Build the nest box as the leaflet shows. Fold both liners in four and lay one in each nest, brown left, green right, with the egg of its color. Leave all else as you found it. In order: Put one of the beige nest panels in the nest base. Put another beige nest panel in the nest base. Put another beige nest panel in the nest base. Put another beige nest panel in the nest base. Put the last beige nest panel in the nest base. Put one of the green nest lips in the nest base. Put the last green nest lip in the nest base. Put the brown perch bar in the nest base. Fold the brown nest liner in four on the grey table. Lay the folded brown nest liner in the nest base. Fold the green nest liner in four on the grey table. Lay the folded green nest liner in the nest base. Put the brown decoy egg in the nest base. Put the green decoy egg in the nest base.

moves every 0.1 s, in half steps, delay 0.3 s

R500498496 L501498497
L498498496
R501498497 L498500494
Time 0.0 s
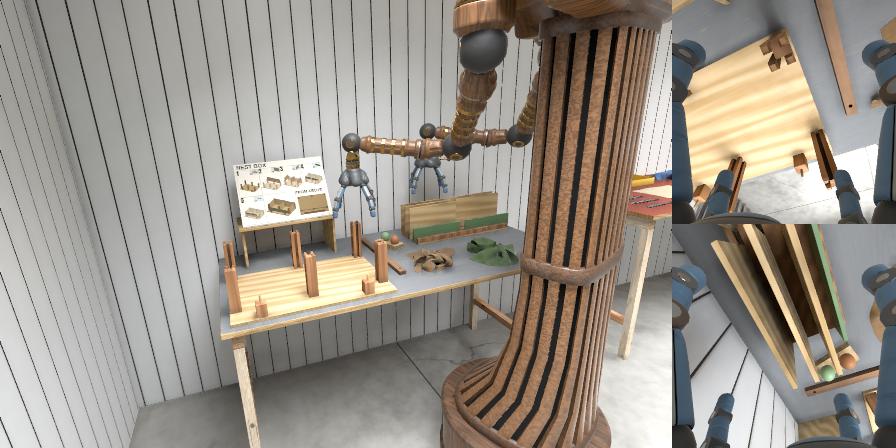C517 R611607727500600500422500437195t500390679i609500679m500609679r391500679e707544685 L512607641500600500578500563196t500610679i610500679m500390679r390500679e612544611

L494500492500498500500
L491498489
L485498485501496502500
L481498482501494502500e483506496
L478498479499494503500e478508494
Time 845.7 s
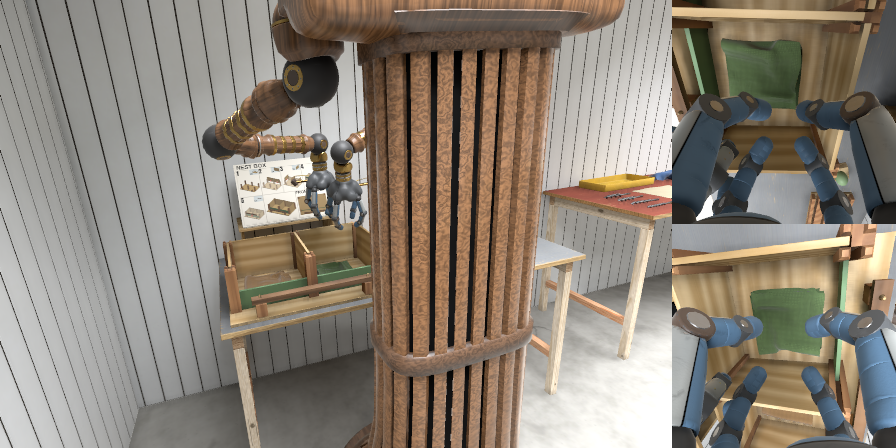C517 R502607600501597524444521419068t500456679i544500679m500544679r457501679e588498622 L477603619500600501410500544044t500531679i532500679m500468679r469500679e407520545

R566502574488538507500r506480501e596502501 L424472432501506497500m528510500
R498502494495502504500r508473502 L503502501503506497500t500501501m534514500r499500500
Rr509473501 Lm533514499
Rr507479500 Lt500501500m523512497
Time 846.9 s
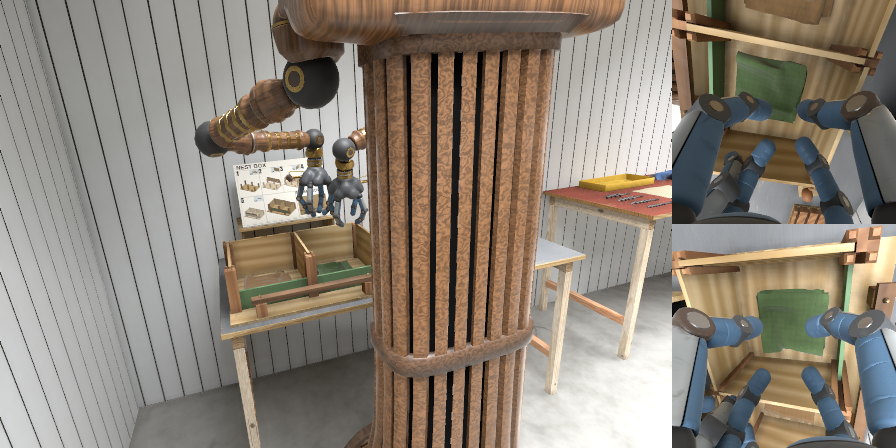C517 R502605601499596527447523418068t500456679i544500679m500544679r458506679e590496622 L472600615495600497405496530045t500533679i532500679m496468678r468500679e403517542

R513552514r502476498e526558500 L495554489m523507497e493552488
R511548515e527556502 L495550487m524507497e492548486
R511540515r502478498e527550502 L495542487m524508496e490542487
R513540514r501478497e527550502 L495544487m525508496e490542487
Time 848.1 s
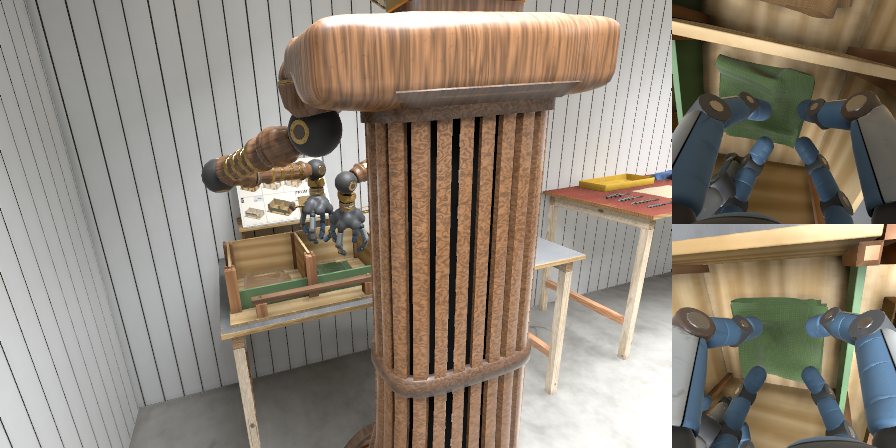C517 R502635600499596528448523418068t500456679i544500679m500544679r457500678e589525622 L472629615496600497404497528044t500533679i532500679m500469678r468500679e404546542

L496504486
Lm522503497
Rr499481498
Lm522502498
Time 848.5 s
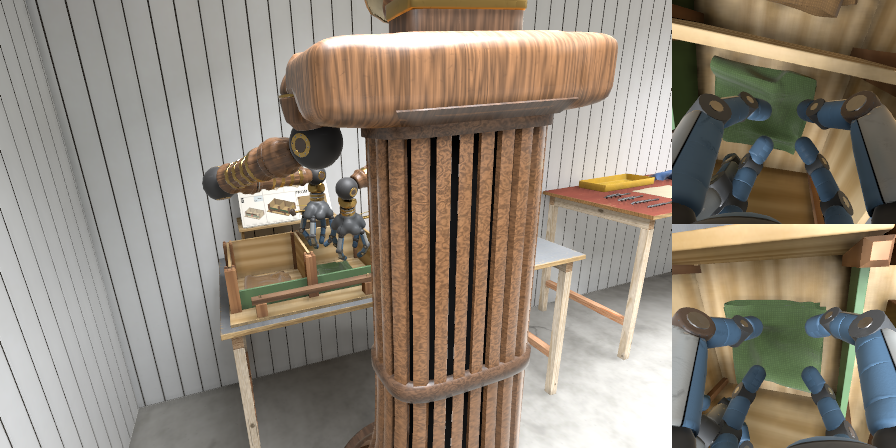C517 R503639600499596528448524418068t500456679i544500679m500544679r457498679e589530622 L472633615496600497404497528043t500533679i532500679m501470678r468500679e403552542

Rr499482498 Li499500500m511501500r501500500
Lt500499500m509501500
Rr498483499
R508498514 L499504492t500499500
R507498512r498485499 L500502496
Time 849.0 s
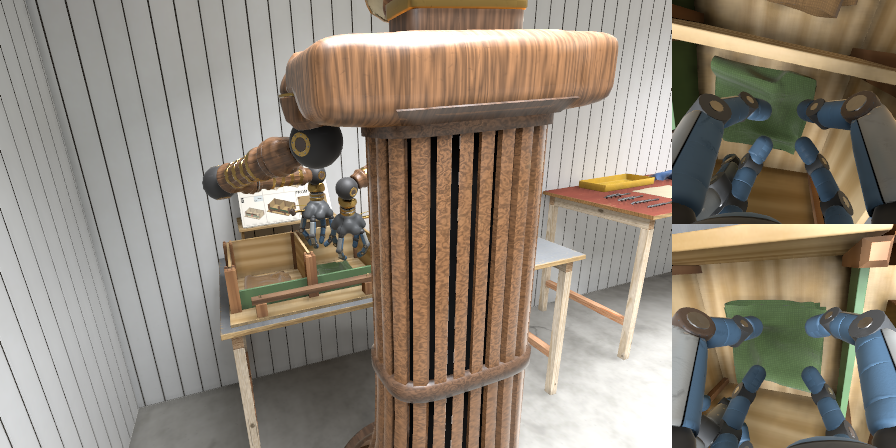C517 R503639600499596528448524418068t500456679i544500679m500544679r458498679e589530622 L472633615496600497404497528045t500533679i532500679m500469679r468500679e403552542

R506498508r498486499 L501502497m516503498
R505496507 L502502499m517503498
R503496503 L503500503m517503498
R503496501r498489499 L503500503m515502499
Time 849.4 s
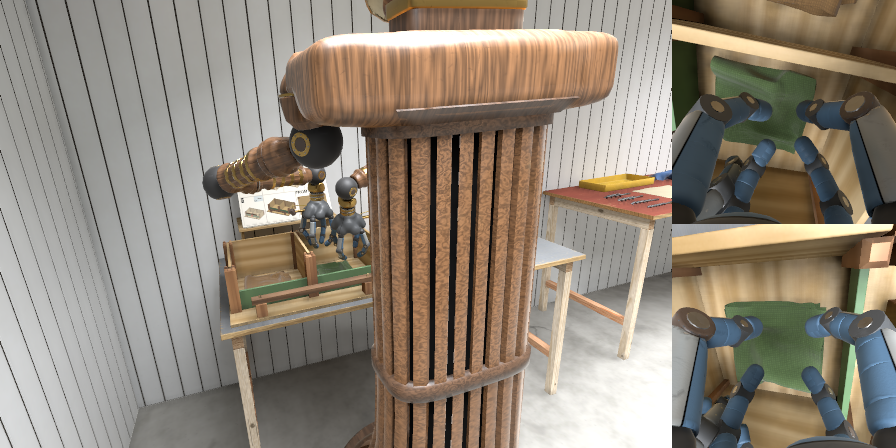C517 R503639600500596528447523419068t500456679i544500679m500544679r457495679e589530622 L472633616496600497404497529044t500532679i531500679m496468679r469500679e404551542

R503496501495510504500r498490499 L505502502
R503496503r498493499 L505502502
R503498503r498495500 Lm509500499
Rr498497500 L503502497
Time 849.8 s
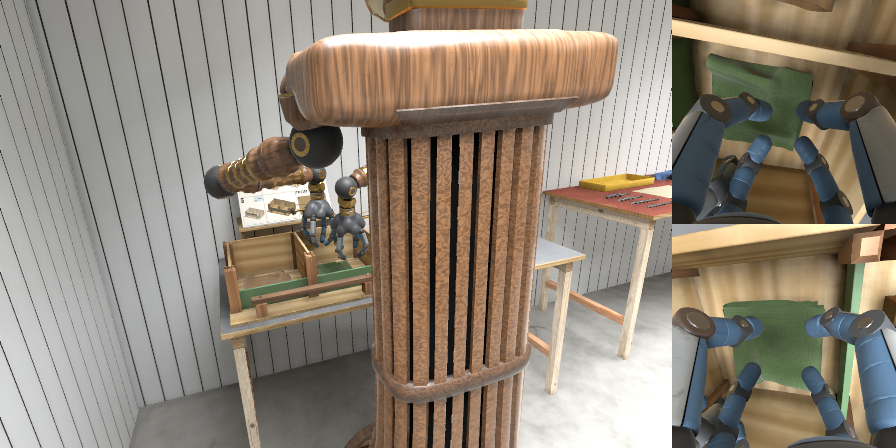C517 R503638599500596527445522419068t500456679i544500679m500544679r456491679e589531622 L472633617497600497405498530042t500532679i531500679m504470678r469500679e404551543

Rr498498500 Lm504499500
Rr498499500 Lm502499500
Rr498499500 Lm501498501
Rr498500500 Lm504498500
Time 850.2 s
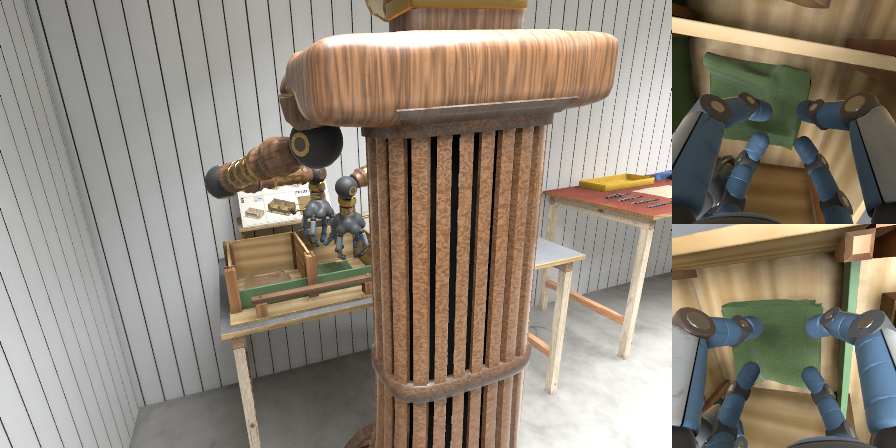C517 R503638599499597526444521420068t500456679i544500679m500544679r456491679e590531622 L472633618497600498405498532041t500532679i531500679m508471678r469500679e405551544

Rr498500500 Lm503498501
Rr498501500 L504500498m502498500
R501498502r498502501 Lm501498501
R502498499r498503501 L504498500m500498500
R501496497r498503501 L505498502m499497501
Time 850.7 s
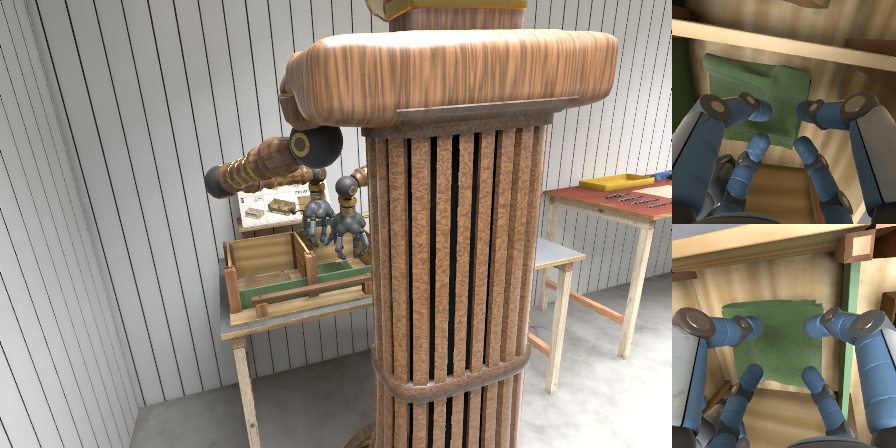C517 R503638599499597526443521420068t500456679i544500679m500544679r457495678e591531622 L472633618497600498405497532042t500532679i531500679m506470679r469500679e404551543

R501496493r498502500 L505496507m499498500
R501496491r499502500 L504496509m498498500
R501496491r501501500 L505496511m496500500
R502496490 L504494509m496501500
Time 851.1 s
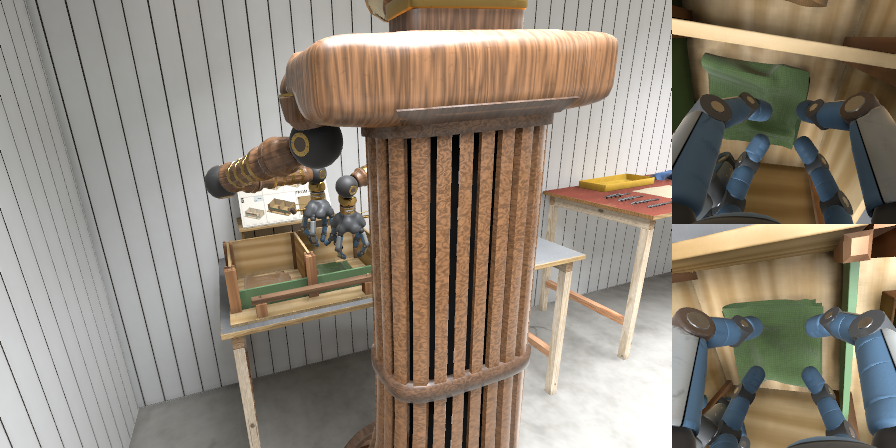C517 R503638599499597526442520421068t500456679i544500679m500544679r455499679e591531622 L473633619497600498406497533044t500532679i531500679m505468679r469500679e405551544

R503494492 L502494510
R503494492 L499494509m498501500
R503494492 L499492507
R506492493 L498490505
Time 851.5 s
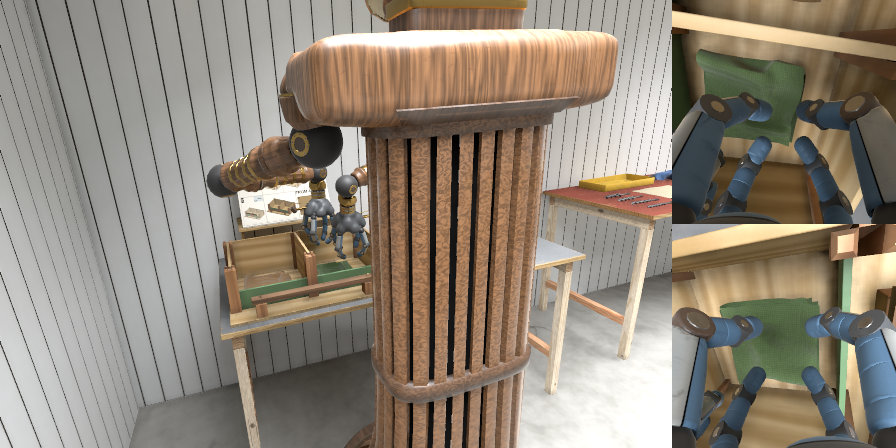C517 R503637598499597525442520421068t500456679i544500679m500544679r455500679e591531622 L473632621497600498406497533044t500532679i531500679m501468679r469500679e406551545

R506490493 L498490505
R507490495 L498488505
R507490495 L499488503
R507490497 L497490503
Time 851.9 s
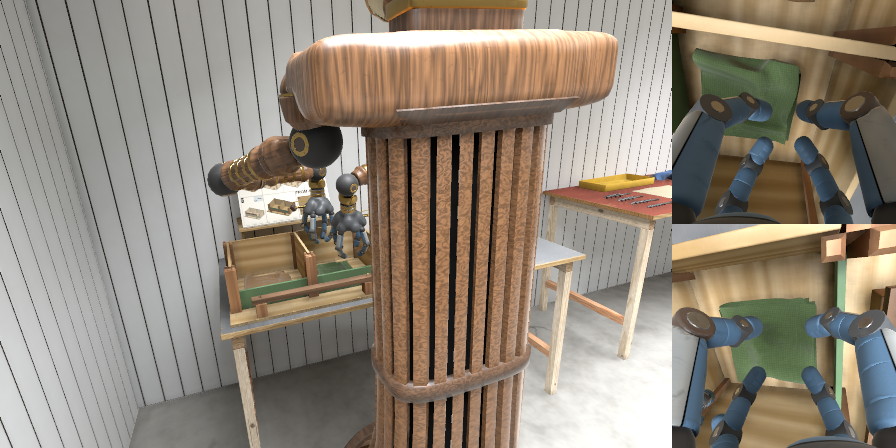C517 R504636597499597525442520421068t500456679i544500679m500544679r456500679e591531622 L472631623497600498406497533044t500532679i531500679m500468679r469500679e406550546

R507490497 L496490502
R507490497 L496490502
R507488495 L496490502
R507488497 L497490503
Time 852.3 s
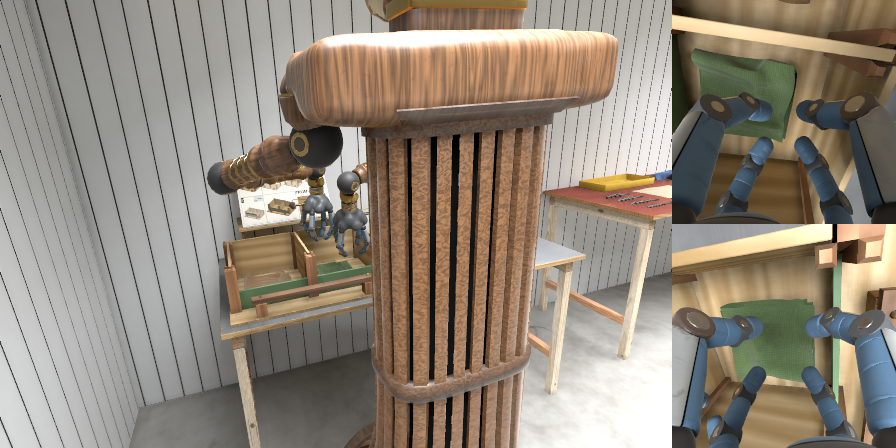C517 R505634596499597525442520421068t500456679i544500679m500544679r456500679e592530623 L471628624497600499406497533044t500532679i531500679m500468679r469500679e406549546

R506490498 L497490503
R506492498 L498490501
R505494496 L498492501
R503496497
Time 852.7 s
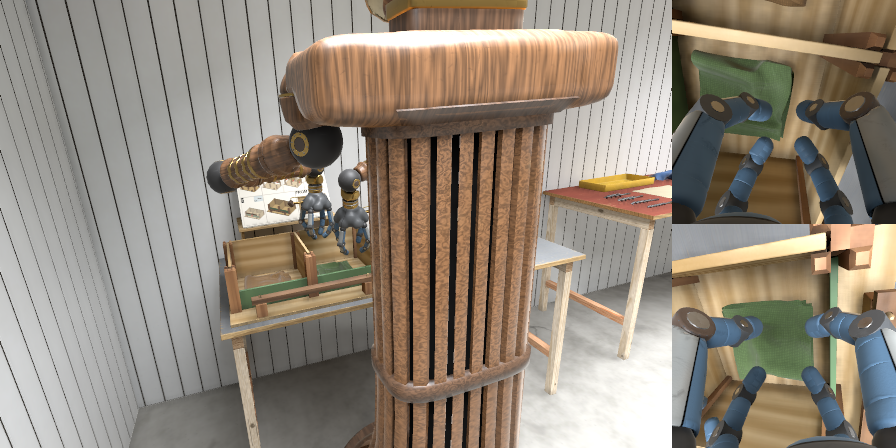C517 R506631595499597525442520421068t500456679i544500679m500544679r456500679e593528623 L470627625497600499406497534044t500532679i531500679m500468679r469500679e406548546

hold
hold
R501496497 L501496497
R504494498 L501494497
R504486498 L499488498
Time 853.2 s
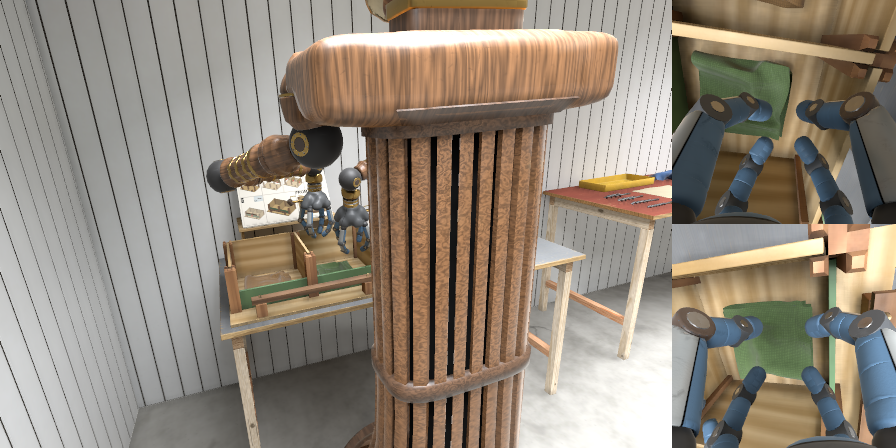C517 R506631595499597525442520421068t500456679i544500679m500544679r456500679e594528623 L470626626497600499406497533044t500532679i531500679m500468679r469500679e406547546

R504476498e503482501 L499480498
R506464498e505472502 L497468497e498480505
R508456499 L495460498e494474502
R510448498 L491456495
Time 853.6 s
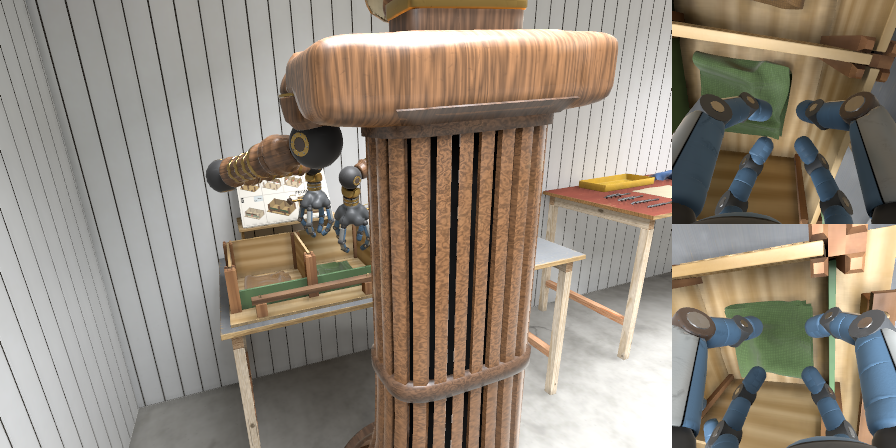C517 R506628595499597525442520421068t500456679i544500679m500544679r456500679e594527623 L469624625497600499406497533044t500532679i531500679m500468679r469500679e405547546

R512446502 L488456492
R518450507498502501500 L478460490
R525458513498504501500 L470468485
R535468520496508502500 L459476476499498498500
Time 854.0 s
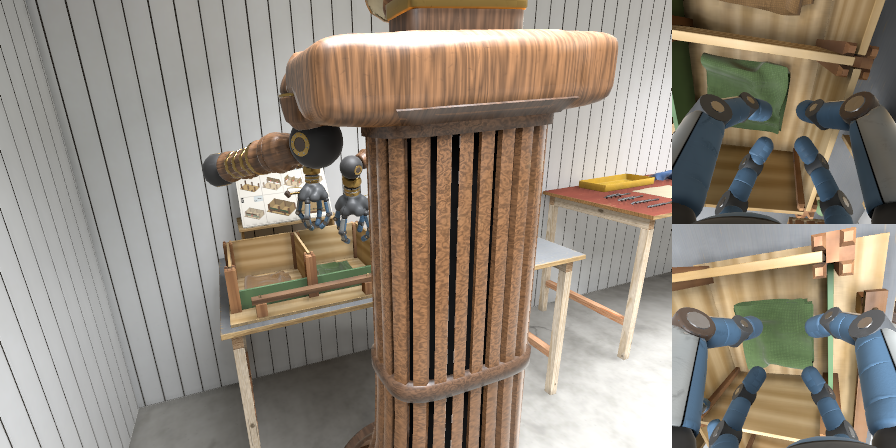C517 R508618595499597525442520421068t500456679i544500679m500544679r456500679e596520623 L467616625496600499406497533044t500532679i531500679m500468679r469500679e403542546

R544478527494510502500e564484497 L449480472e468492461
R551486533495510504500 L443484468501498497500e465490454
R554490536495510504500 L442484466
R557492537495512504500 L440486465
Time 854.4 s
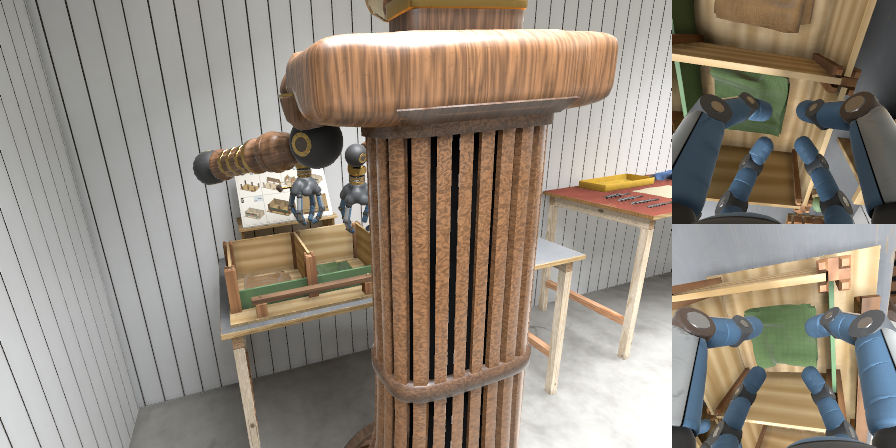C517 R514610599499597523438517423068t500456679i544500679m500544679r456500679e605515623 L459609621497600499405498533044t500532679i531500679m500468679r469500679e399539541

R558492539495512504500 L441486464499498498500
R556492539493512505500 L441488464
R552494541493512503500e569496479 L444490461500498500500e474496448
R548496543494514502500 L448492455500496500500e475496446
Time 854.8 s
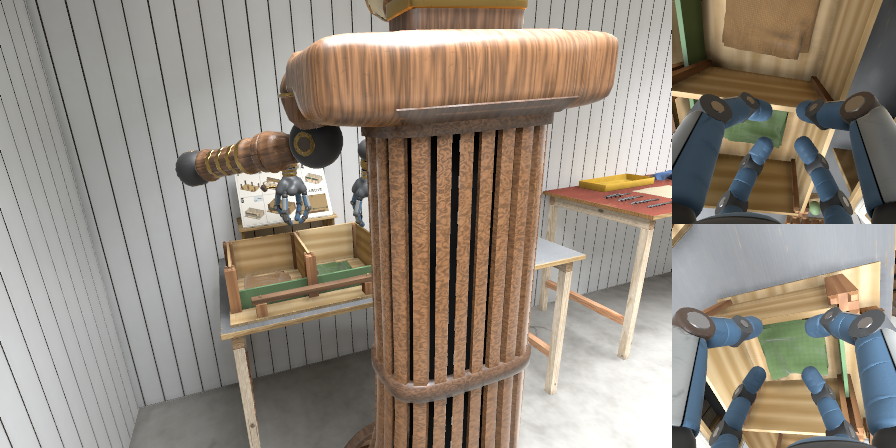C517 R526608607497598520432513428068t500456679i544500679m500544679r456500679e622513621 L446606614499600500405499532044t500532679i531500679m500468679r469500679e390537529

R543498545497516503500 L450494448499492498500e475498441
R536504550496520502500 L452496444499492498500
R529508553496522502500 L455498441500492500500
R526508556496522502500 L455498441500490500500
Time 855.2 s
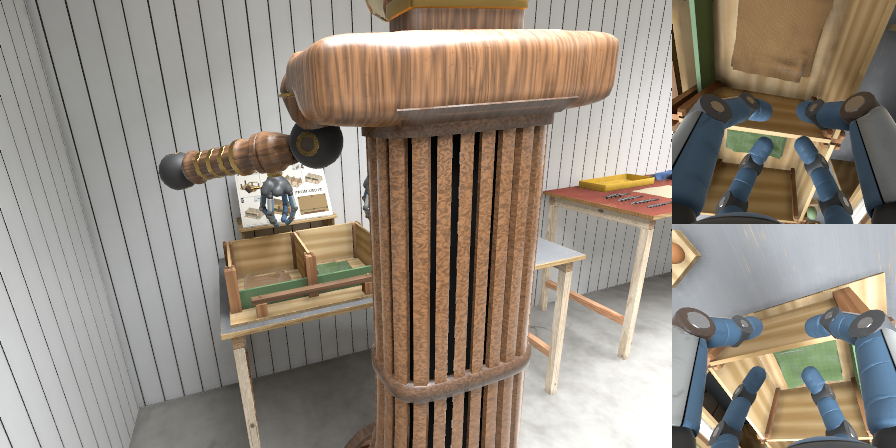C517 R536607617496599515425507435068t500456679i544500679m500544679r456500679e638512617 L434604605500600500404500529044t500532679i531500679m500468679r469500679e384537516

R524508553496520502500 L461500443498490501500
R514504533498512501500 L476498464
L493498488
hold
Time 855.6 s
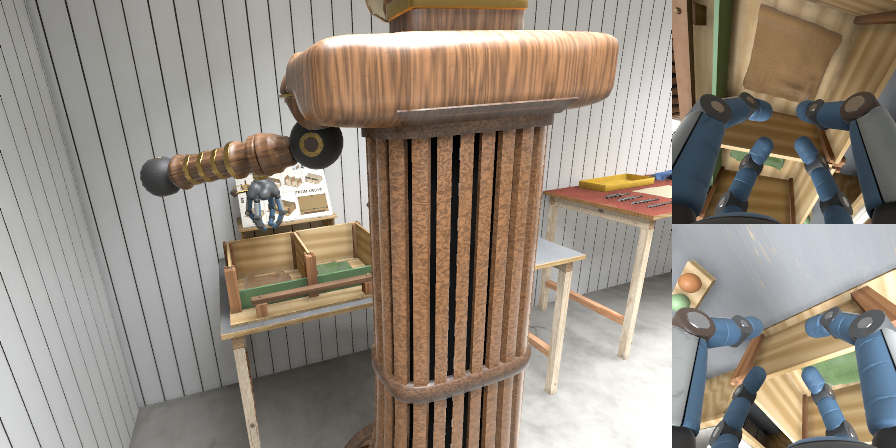C517 R543609629497599512415504448068t500456679i544500679m500544679r456500679e646514614 L424604592500600501403500522044t500532679i531500679m500468679r469500679e379538500

hold
hold
R511504521498510501500e500502500 L484498472500496500500e495498472
R522508547496520502500 L464498446500492500500e490498439
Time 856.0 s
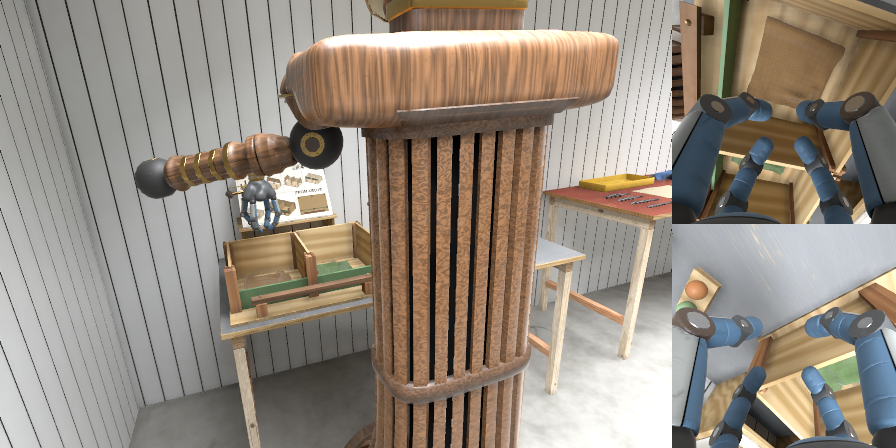C517 R544610632497599512413503450068t500456679i544500679m500544679r456500679e647515613 L421604590500600500402500521044t500532679i531500679m500468679r469500679e378538495

R524508557496524502500 L456496436500490500500e489498429
R524508557498524501500 L456498438500490500500e493498431
R524508557498522501500 L456498438500490500500
R525510559496522502500 L458498437500490500500
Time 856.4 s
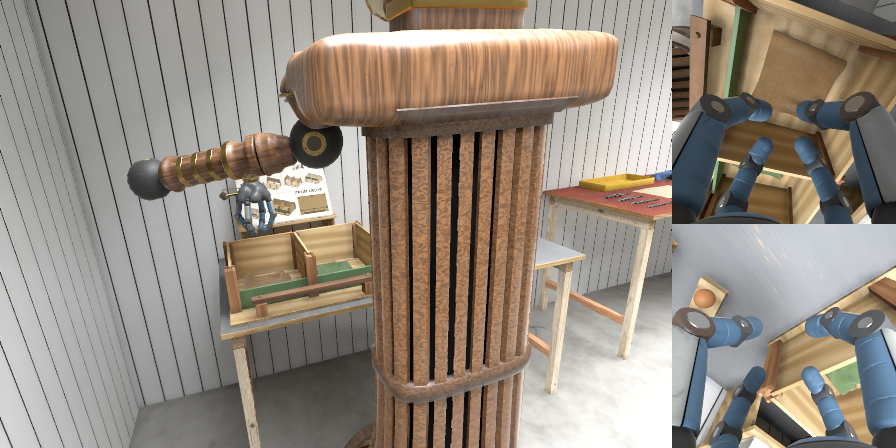C517 R546611638498599510409502459068t500456679i544500679m500544679r456500679e648516613 L416604582500600500401500517044t500532679i531500679m500468679r469500679e376537488

R524510557496522502500 L460498437498490501500
R523510555496522502500 L463498438498490501500
R523512553498522501500e489510505 L466500436500492500500
R519516551498520501500 L471500432500492500500
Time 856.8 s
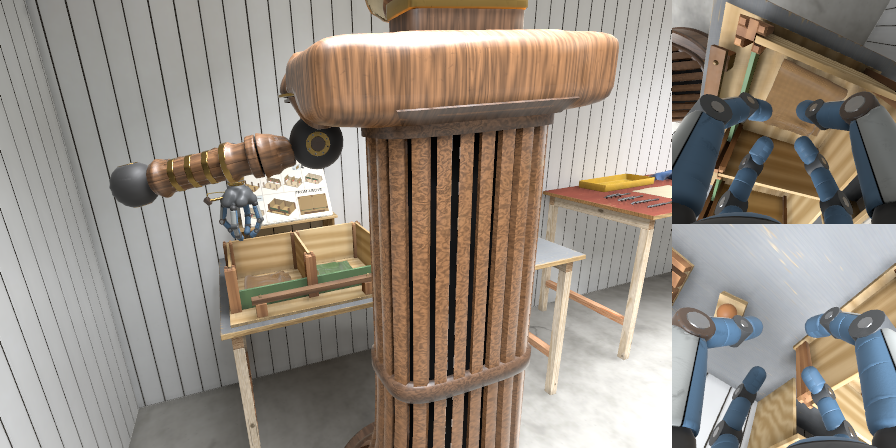C517 R551613651498600507403500476068t500456679i544500679m500544679r456500679e649519612 L406604569500600500400500510044t500532679i531500679m500468679r469500679e375537471

R514520544498516501500 L476500428498490501500
R514526538500514500500 L480500428498490501500
R511526537500514500500 L482498427500490500500
R510528533500512500500 L484498426500490500500
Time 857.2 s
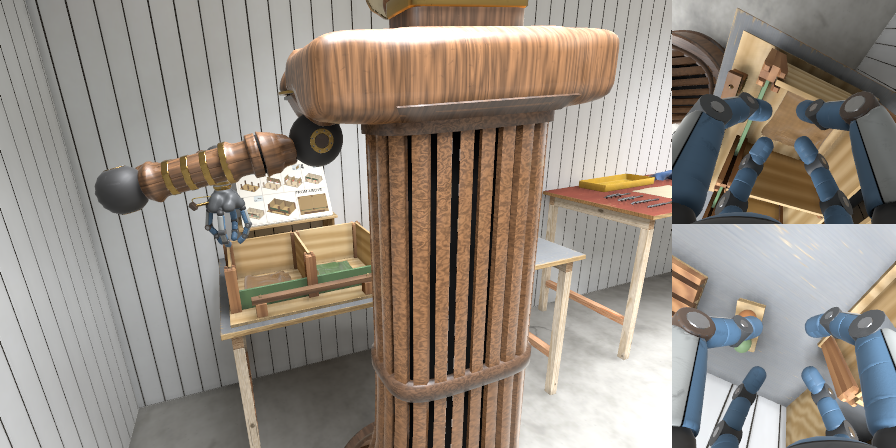C517 R555617663499600504400499491068t500456679i544500679m500544679r456500679e648521613 L399604554500600500400500503044t500532679i531500679m500468679r469500679e377537454

R507530532500512500500 L484500426498490501500e521494431
R508530534500512500500e472518512 L484500426498490501500
R508530534499510498500 L484500426498490501500
R509526531499510498500 L486498430500492500500e530484437
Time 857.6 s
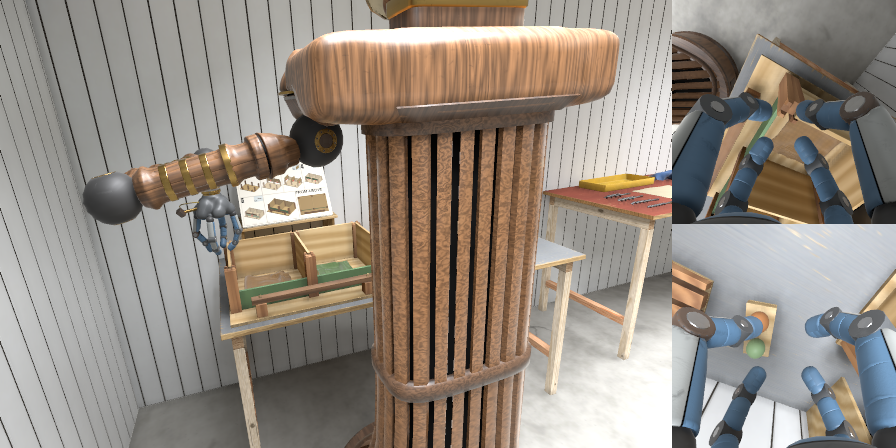C517 R557623671499600503400499501068t500456679i544500679m500544679r456500679e644527614 L395605539500600501400500495044t500532679i531500679m500468679r469500679e382538436

R506520519500508500500 L491500452e513434460
R504512509501504502500 L497500473499498498500e495382489
R505508507500502500500 L499498481497496499500e491368508
R506506508500502500500 L497496484e497394508
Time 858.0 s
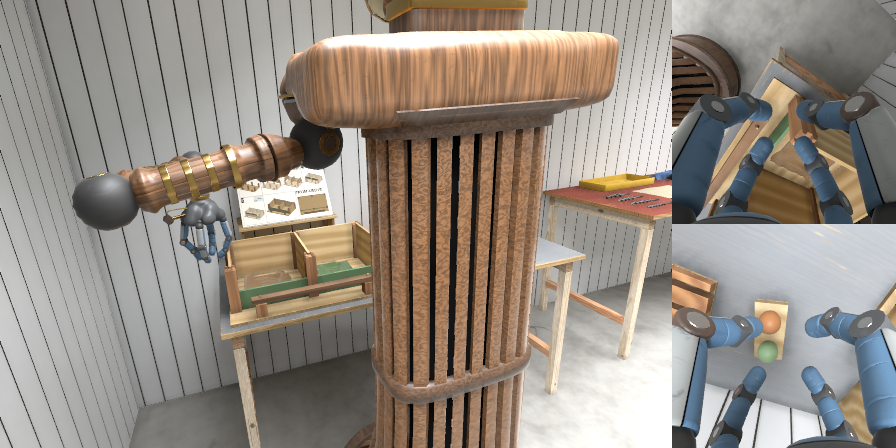C517 R559629678500600501400500509068t500456679i544500679m500544679r456500679e639530616 L391605524500600501401500488044t500532679i531500679m500468679r469500679e389536420

R503506507500504500500 L497496484500498500500e502422506
R502506504 L499496481502498499500e507436501
R502504506 L498496479e508438508
R504506505500502500500 L499498481500498500500e506442508
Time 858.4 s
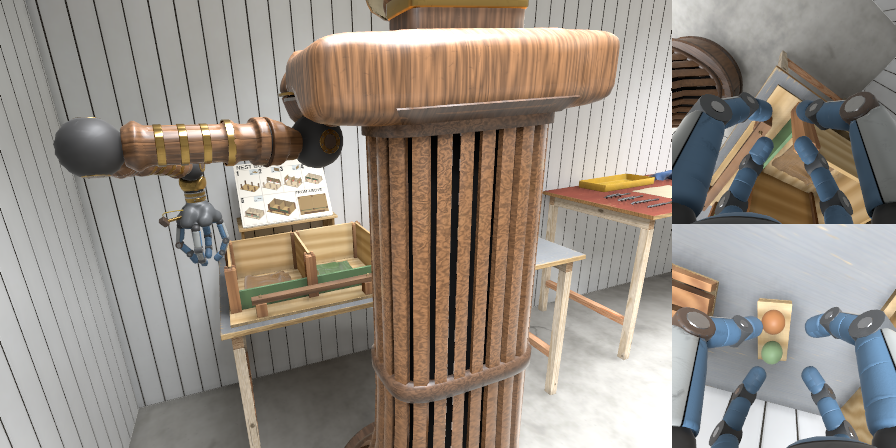C517 R559632680500600501401500511068t500456679i544500679m500544679r456500679e638532616 L390605520500600499401500487044t500532679i531500679m500468679r469500679e389511418

R504508509500504500500 L498498475500496500500e511426515
R505514517500506500500 L494498461500494500500e521396519
R507520521500508500500 L491498452500494500500e528388521
R505518517500506500500 L490498456501494502500e527410517
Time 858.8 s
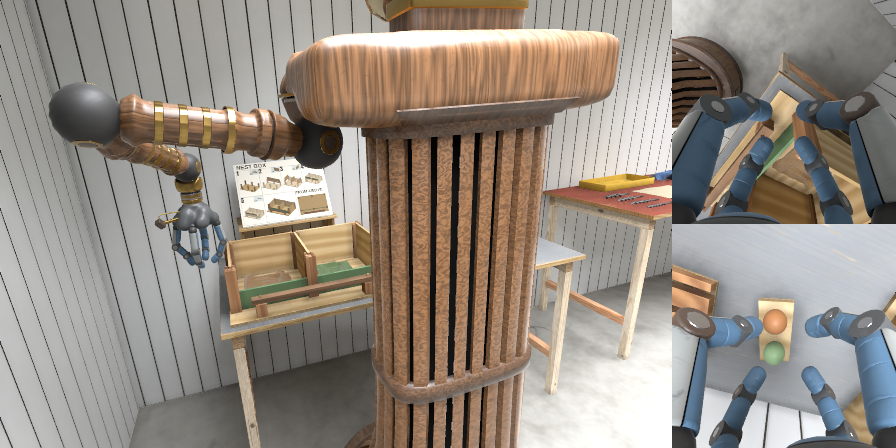C517 R559633682500600501401500514068t500456679i544500679m500544679r456500679e636533617 L389605515500600500401500484044t500532679i531500679m500468679r469500679e392493419

R505512513500504500500 L493496464e520438517
R505506507500504500500 L496498476500496500500e512464512
L499498487e502486510
R502500499 Le497498508
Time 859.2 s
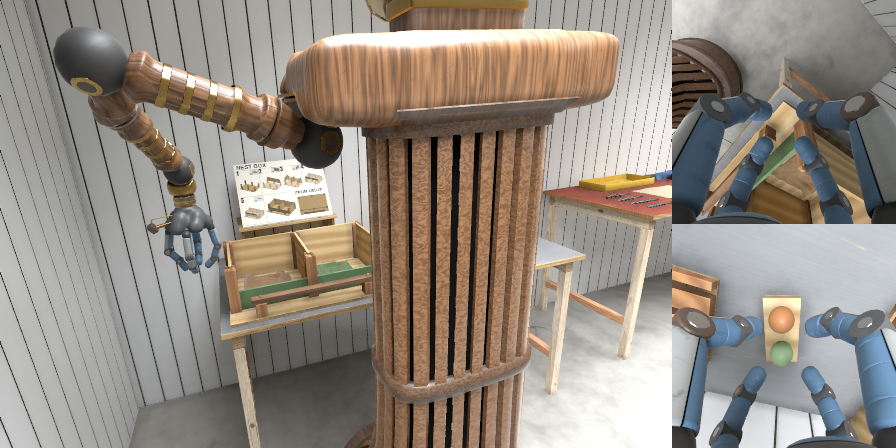C517 R560637686500600500402500518068t500456679i544500679m500544679r456500679e633536617 L387605507499600500402499480044t500532679i531500679m500468679r469500679e397476422

hold
hold
R502498499
Rt500502500i498500500m500498500r502500500
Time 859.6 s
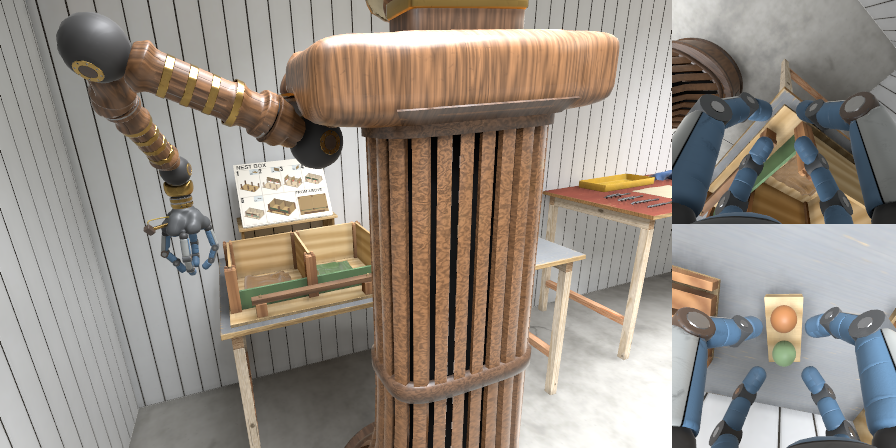C517 R560638687501600500402501519068t500456679i544500679m500544679r456500679e633536617 L386605504500600500402500479044t500532679i531500679m500468679r469500679e399471423

R502500499t500505499i493500498m500493498r508500498
R502504499t500502500i498500500m500498500r502500500
R503512497
R503518497m500502501
R506526498r499500500
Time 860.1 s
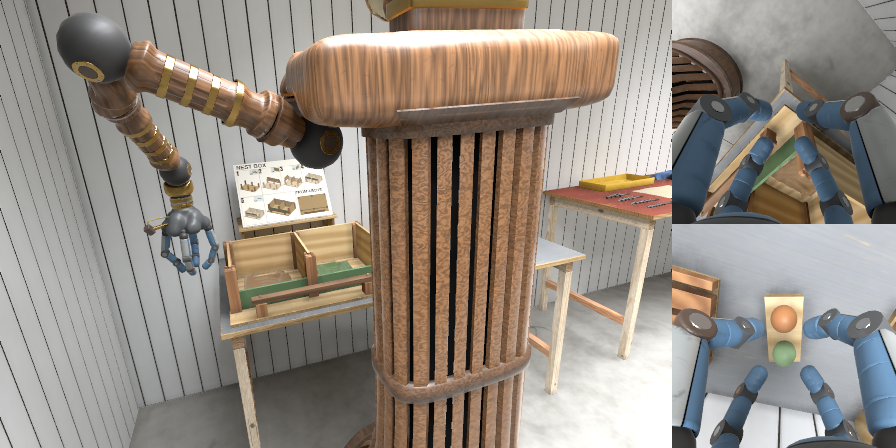C517 R560638687501600500402501519061t500459678i540500678m500540678r460500679e632537617 L386605504500600500402500479044t500532679i531500679m500468679r469500679e399471423

R506532498
R503536497
R504536498t500501500m500499500r501500500
R504532498
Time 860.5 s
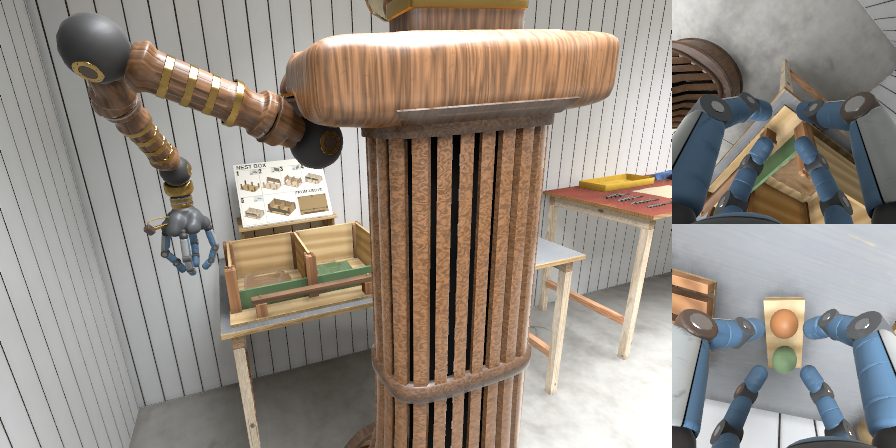C517 R561643687501600500402501519062t500459679i541500679m500541679r458500679e632539617 L386605504500600500402500479044t500532679i531500679m500468679r469500679e399471423

R505530496
R504526498e490512498
R504522498e489510500
R502520499e488514498
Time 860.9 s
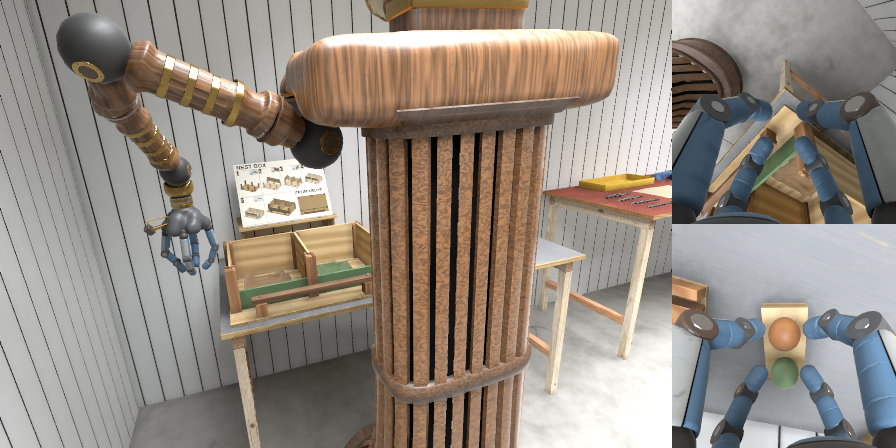C517 R561651686500600500402501519061t500460679i541500679m500540679r459500679e630545616 L386605504500600500402500479044t500532679i531500679m500468679r469500679e399471423

R502520499e488514498
R502518499e488512498
R501518497e488514498
R502516499e490510498
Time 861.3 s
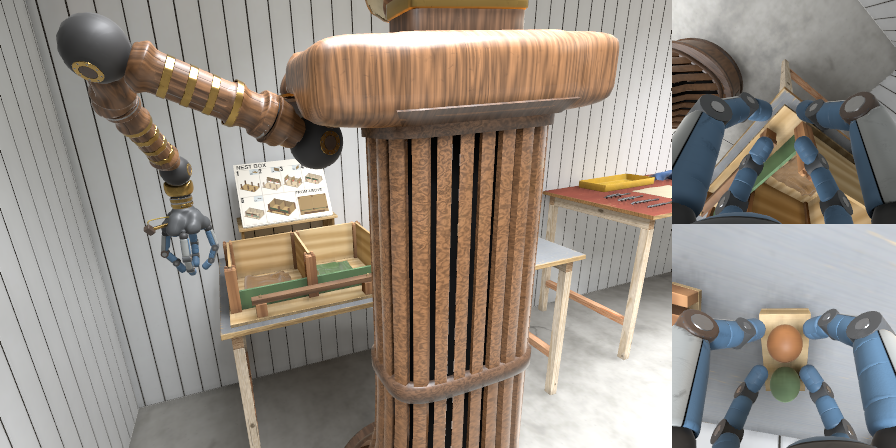C517 R561656686500600500402500519061t500460679i541500679m500540679r459500679e629547616 L386605504500600500402500479044t500532679i531500679m500468679r469500679e399471423

R502512499
R502506499
R504504498
hold
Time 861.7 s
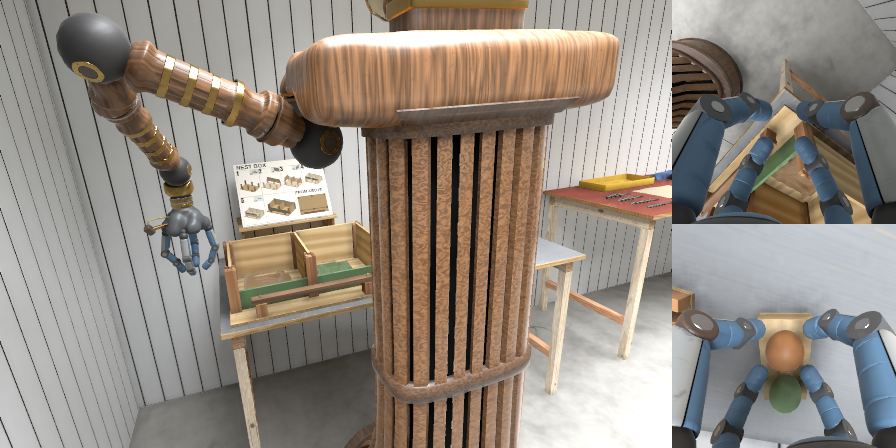C517 R561660686500600500402500519061t500460679i541500679m500540679r459500679e627549616 L386605504500600500402500479044t500532679i531500679m500468679r469500679e399471423

hold
R501498497
hold
Rt500502500i497500500m500497500r503500500
Rt500505500i495500500m500495500r505500500
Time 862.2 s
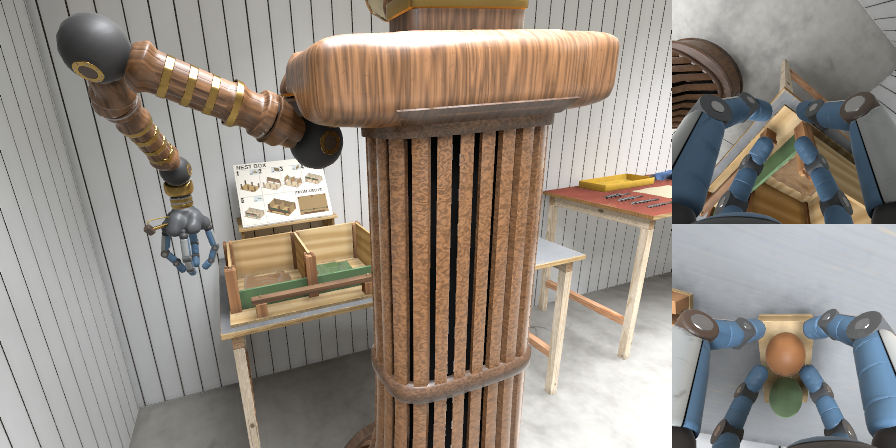C517 R561661686501600500402501519061t500460679i541500679m500540679r459500679e627550616 L386605504500600500402500479044t500532679i531500679m500468679r469500679e399471423

Ri495500500m500495500r505500500
Rt500505500i495500500m500495500r505500500
Rt500505500i495500500m500495500r505500500
Rt500505500i495500500m500495500r506500500
Rt500505500i495500500m500495500r506500500
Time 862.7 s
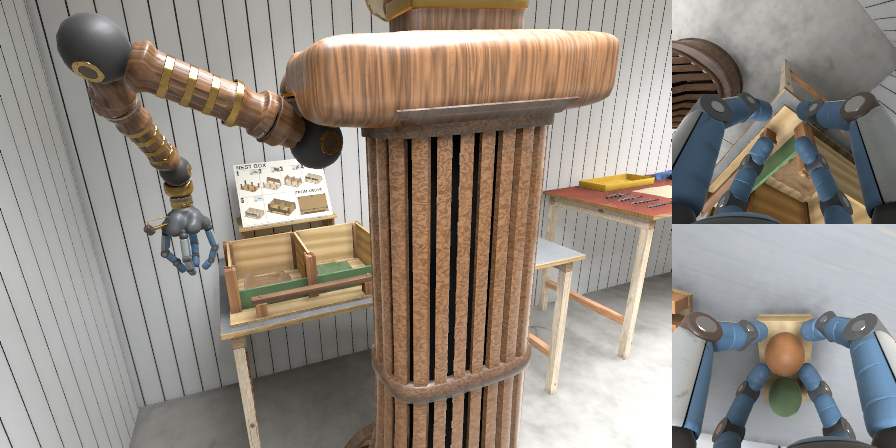C517 R561661686501600500402501519053t500464679i537500679m500536679r463500679e627550616 L386605504500600500402500479044t500532679i531500679m500468679r469500679e399471423

Rt500505500i495500500m500495500r506500500
Rt500502500i494500500m500500499r501500500
Rt500502499i496500498m500495498r505500498
Rt500505497i492500495m500490495r509500495
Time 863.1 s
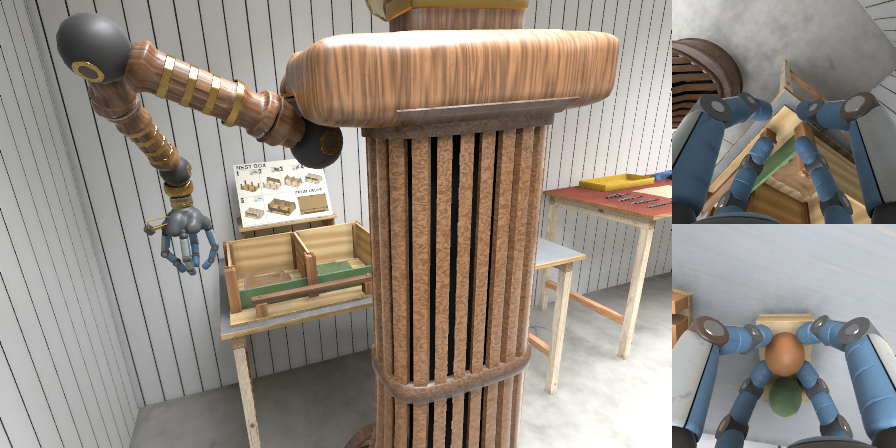C517 R561661686501600500402501519042t500470679i532500679m500532679r469500679e627550616 L386605504500600500402500479044t500532679i531500679m500468679r469500679e399471423

Rt500503498i495500497m500493497r507500497
hold
hold
Rt500504498i494501497
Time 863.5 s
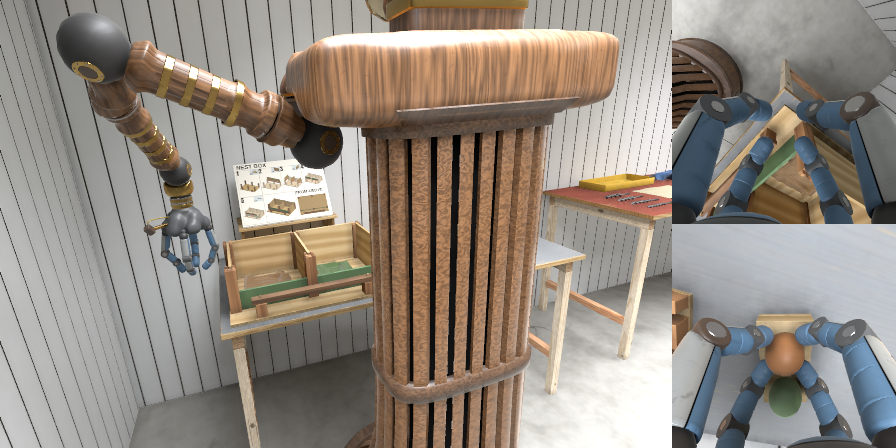C517 R561661686501600500402501519040t500471679i530500679m500531679r471500679e627550616 L386605504500600500402500479044t500532679i531500679m500468679r469500679e399471423

Ri493501497m500493497r507500497
Rt500505498m500492497r508500496
hold
hold
hold
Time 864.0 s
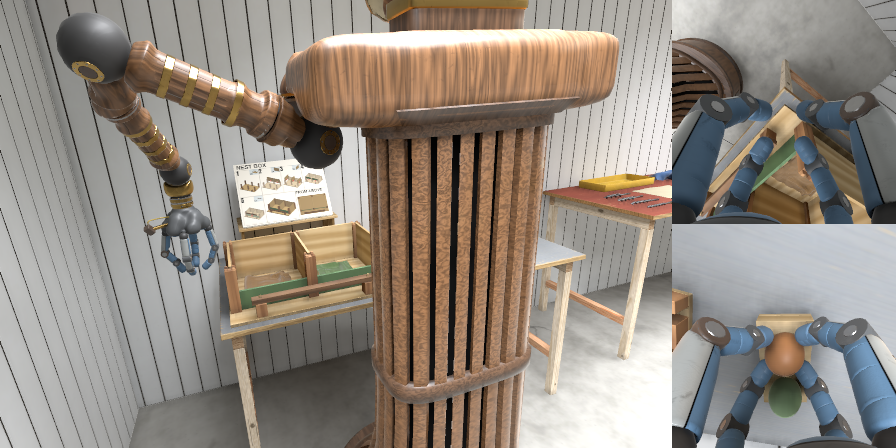C517 R561661686501600500402501519040t500471678i530500679m500530679r471500679e627550616 L386605504500600500402500479044t500532679i531500679m500468679r469500679e399471423

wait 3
R502496499
R502494499
R502492499501500502500
R504490498
R504486498
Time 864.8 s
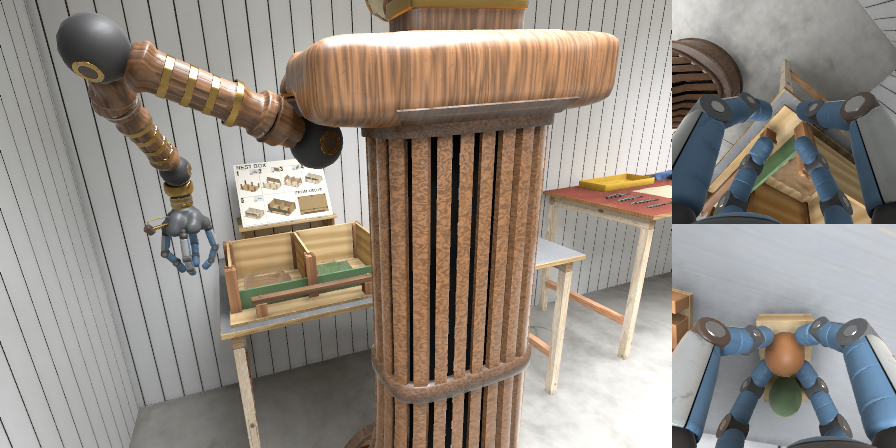C517 R561661686501600500402501519039t500471678i530500679m500530679r471500679e627550616 L386605504500600500402500479044t500532679i531500679m500468679r469500679e399471423

R502482499
R502478499
R502478499
R502478499
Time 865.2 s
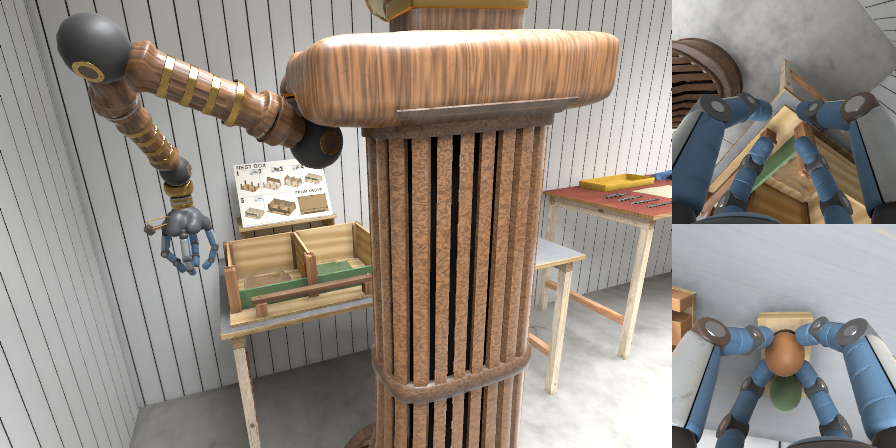C517 R561658686500600500402500519039t500471678i530500679m500530679r471500679e629549616 L386605504500600500402500479044t500532679i531500679m500468679r469500679e399471423

R503478497
R503476497
R502472495e502484504
R500468494e503482503
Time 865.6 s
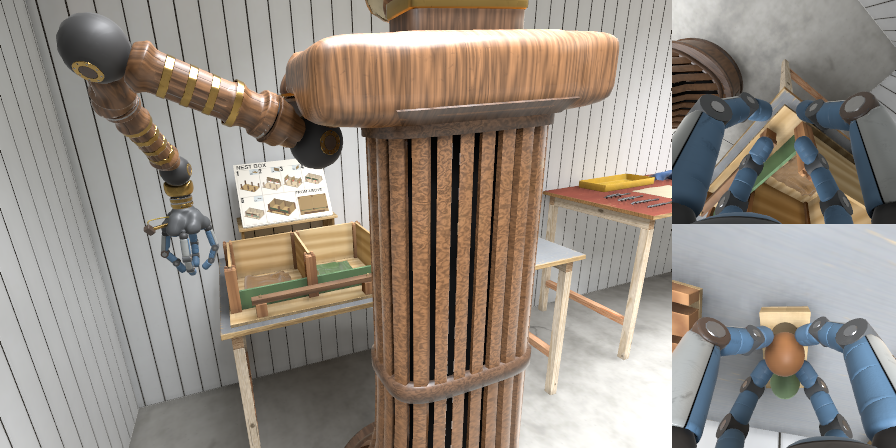C517 R561653686500600500402500519039t500471678i530500679m500530679r471500679e630546616 L386605504500600500402500479044t500532679i531500679m500468679r469500679e399471423

R499462492e502480506
R498460490498500501500e505478502
R497454488e507476501
R497452488e507476501
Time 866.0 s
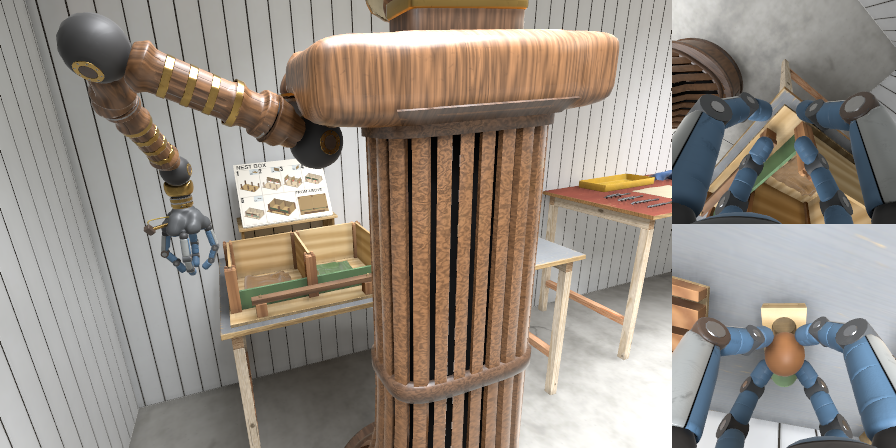C517 R561648685500600501402500519039t500471678i530500679m500530679r471500679e632543616 L386605504500600500402500479044t500532679i531500679m500468679r469500679e399471423

R496452486e509476501
R496452486e507474501
R496452484
R494452485
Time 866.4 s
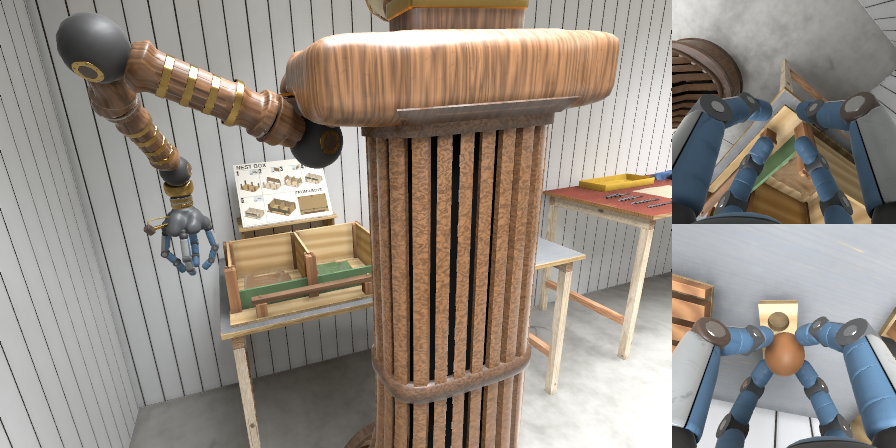C517 R560638683500600500402500519039t500471678i530500679m500530679r471500679e635538617 L386605504500600500402500479044t500532679i531500679m500468679r469500679e399471423

R492454482
R489456479500502500500
R482460473e497476503
R475464467498502501500r508501497e492478506
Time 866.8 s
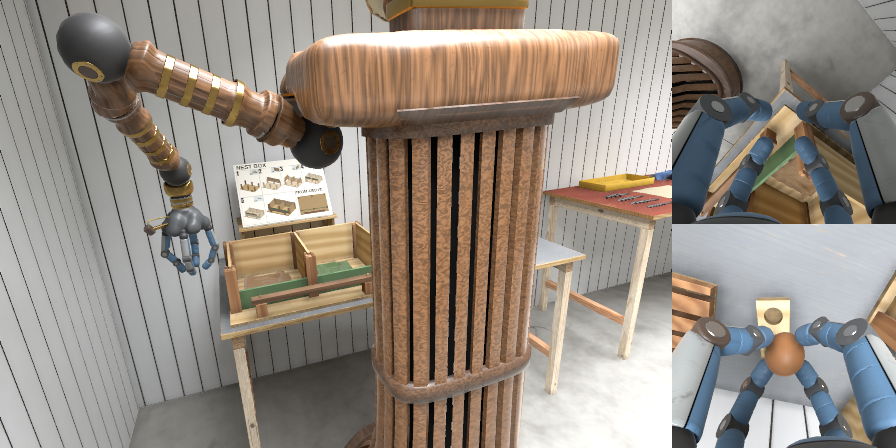C517 R558628680500600500402500519039t500471678i530500679m500530679r471500679e637532617 L386605504500600500402500479044t500532679i531500679m500468679r469500679e399471423

R469466463498504501500e493484503
R466468460e487484505
R465468458500504500500
R464472456
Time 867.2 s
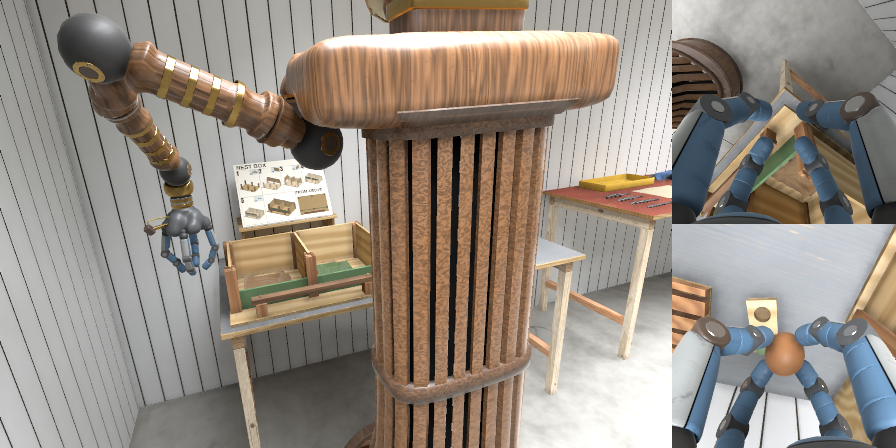C517 R553620674500600500402500521039t500471678i530500679m500530679r471500679e638526617 L386606504500600500402500479044t500532679i531500679m500468679r469500679e399471423

R465470458498504501500
R464474456498504501500
R459476459500504500500e475484508
R454480459500504500500
